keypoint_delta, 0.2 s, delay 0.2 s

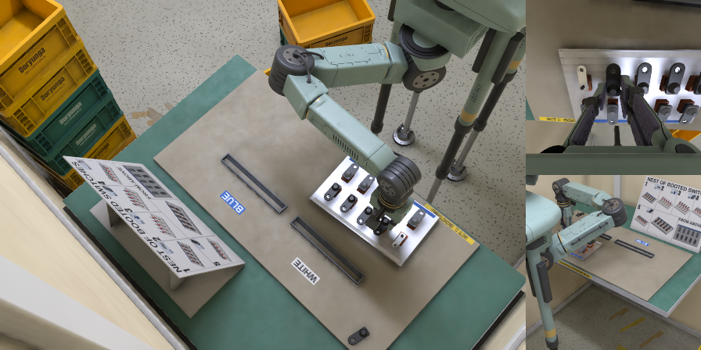R 199 1308 499, 0 100 0, -75 0 66, 22. Base. Camera 1376, -7 90 44, 100 8 0

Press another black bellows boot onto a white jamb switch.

R500504500493500506507500494 B500500500
